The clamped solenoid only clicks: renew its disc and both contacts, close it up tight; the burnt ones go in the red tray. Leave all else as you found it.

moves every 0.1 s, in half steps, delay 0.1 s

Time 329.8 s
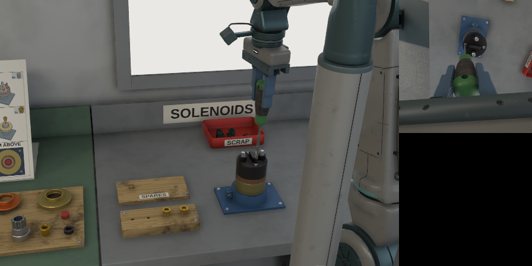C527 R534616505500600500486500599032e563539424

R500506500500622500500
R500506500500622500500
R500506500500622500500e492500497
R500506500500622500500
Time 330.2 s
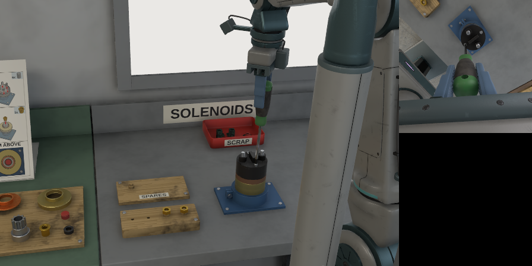C527 R534616505500600500555500584032e562539424

R500506500500622500500
R500506500500622500500
R502506502500622502500
R500506500500622500500
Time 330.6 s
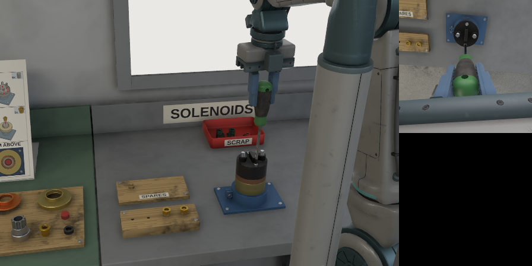C527 R534616505500600500599500516032e562539424

R500506500500622500500
R498506500500622500500
R500506500500624500500
R500506500500624500500
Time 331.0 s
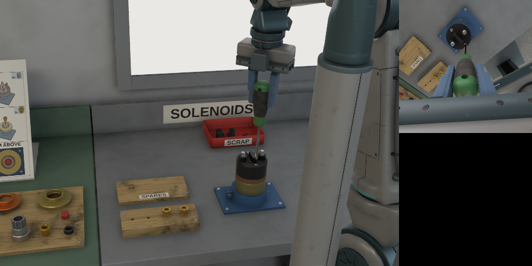C527 R534616505500600500572500430032e561539424

R500506500500622500500
R500506500500622500500
R500506502500622500500
R500506502500622500500
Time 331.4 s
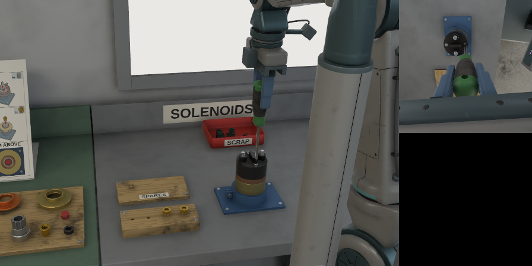C527 R534616505500600500507500400032e561539424

R500506502500620500500
R500506500500612500500
R500506500500598500500
R500504500500562500500
